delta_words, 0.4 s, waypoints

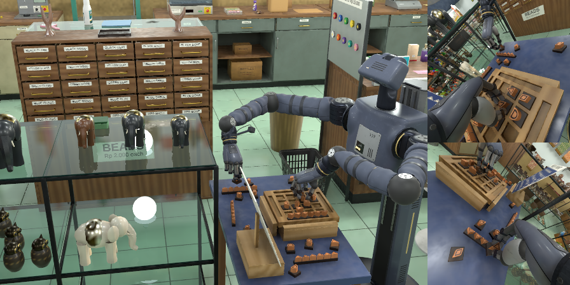R 92 978 1850, 0 100 0, 21 0 -98, 5, tips 14 36 125, 25 56 126, 6 55 125, -9 40 59, -21 39 54. L 340 957 1657, -3 100 2, 93 3 -35, 15, tips 15 -32 124, 24 -61 125, 6 -63 125, -10 -42 56, -22 -42 51. Camera 1828, 0 41 91, 100 0 0

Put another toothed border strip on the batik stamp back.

R right 78 up 24 near 60 ccw 13 close 5t502510497i498493497m500496498r499501498l500501498 L up 19 near 61 cw 10 open 5t500502500i500497500m500498500r500501509l501503507
